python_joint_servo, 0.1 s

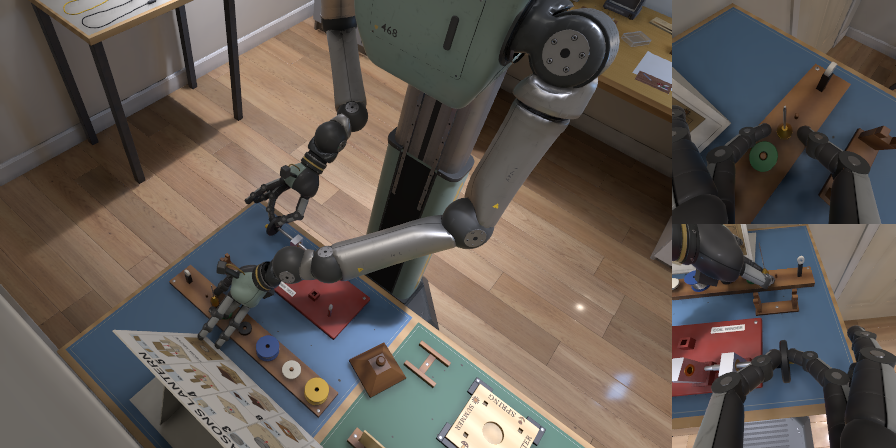R joints -37 22 -41 118 47 -26 92, 319 -158 890, 74 -4 -67, -4 -100 2, 3, tips 0 -11 144, 23 78 145, 0 10 146, -23 86 142. L joints 18 4 -47 66 -16 -28 101, 547 -125 830, 45 -54 -71, -80 -59 -6, 29, tips 0 24 144, 23 -103 129, 0 -22 147, -23 -103 129. Torso joints 924. Base. Camera 849 352 1847, -51 -33 -79, -64 77 9
right.servo_j([-0.638, 0.379, -0.721, 2.057, 0.823, -0.455, 1.607])
right.gripper.move(0.003)
right.move_thumb(0.000, -0.011, 0.144)
right.move_index(0.023, 0.078, 0.145)
right.move_middle(0.000, 0.010, 0.146)
right.move_ring(-0.023, 0.086, 0.142)
left.servo_j([0.312, 0.064, -0.825, 1.152, -0.285, -0.494, 1.761])
left.gripper.move(0.029)
left.move_thumb(0.000, 0.024, 0.144)
left.move_index(0.023, -0.103, 0.129)
left.move_middle(0.000, -0.022, 0.147)
left.move_ring(-0.023, -0.103, 0.129)
torso.move(0.924)
base.move(0.000, 0.000, 0.000)

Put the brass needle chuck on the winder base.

right.servo_j([-0.627, 0.327, -0.744, 2.040, 0.847, -0.445, 1.559])
right.gripper.move(0.000)
right.move_thumb(0.000, 0.012, 0.130)
right.move_index(0.023, 0.077, 0.146)
right.move_middle(0.000, -0.026, 0.122)
right.move_ring(-0.023, 0.088, 0.140)
left.servo_j([0.313, 0.064, -0.826, 1.152, -0.284, -0.493, 1.760])
left.move_thumb(0.000, 0.025, 0.144)
left.move_index(0.023, -0.102, 0.129)
left.move_ring(-0.023, -0.102, 0.129)
